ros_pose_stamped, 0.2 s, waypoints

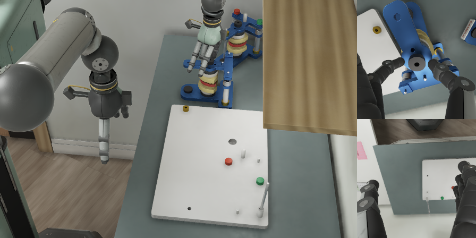R 351 -134 378, 0 0 -100, 0 100 0, 126, tips 0 -75 145, 23 74 147, 0 74 147, -23 74 147. L 569 449 172, -1 1 -100, 46 89 0, 39, tips 0 29 145, 23 -98 133, 0 -28 146, -23 -102 129. Base. Camera 585 -939 1223, -6 72 -70, 100 9 0
right_pose: {position: {x: 0.3507, y: -0.1336, z: 0.3781}, orientation: {x: 0.000, y: -1.000, z: 0.001, w: 0.001}}
right_gripper: {position: 0.1261}
right_thumb: {thumb_x: 0.0000, thumb_y: -0.0753, thumb_z: 0.1451}
right_index: {index_x: 0.0230, index_y: 0.0736, index_z: 0.1467}
right_middle: {middle_x: 0.0000, middle_y: 0.0736, middle_z: 0.1467}
right_ring: {ring_x: -0.0230, ring_y: 0.0736, ring_z: 0.1467}
left_pose: {position: {x: 0.5695, y: 0.4490, z: 0.1723}, orientation: {x: -0.237, y: -0.972, z: -0.003, w: 0.004}}
left_gripper: {position: 0.0388}
left_thumb: {thumb_x: 0.0000, thumb_y: 0.0289, thumb_z: 0.1448}
left_index: {index_x: 0.0230, index_y: -0.0977, index_z: 0.1334}
left_middle: {middle_x: 0.0000, middle_y: -0.0276, middle_z: 0.1463}
left_ring: {ring_x: -0.0230, ring_y: -0.1024, ring_z: 0.1290}
base: {forward: 0.0000, left: 0.0000, turn_left: 0.000}

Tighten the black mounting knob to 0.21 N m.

right_pose: {position: {x: 0.3506, y: -0.1337, z: 0.3786}, orientation: {x: 0.000, y: -1.000, z: 0.000, w: 0.001}}
left_pose: {position: {x: 0.5692, y: 0.4493, z: 0.1731}, orientation: {x: 0.102, y: -0.995, z: -0.001, w: 0.006}}
left_gripper: {position: 0.0389}
left_thumb: {thumb_x: 0.0000, thumb_y: 0.0283, thumb_z: 0.1447}
left_index: {index_x: 0.0230, index_y: -0.1019, index_z: 0.1294}
left_middle: {middle_x: 0.0000, middle_y: -0.0277, middle_z: 0.1462}
left_ring: {ring_x: -0.0230, ring_y: -0.1009, ring_z: 0.1303}
base: {forward: 0.0003, left: 0.0000, turn_left: 0.000}
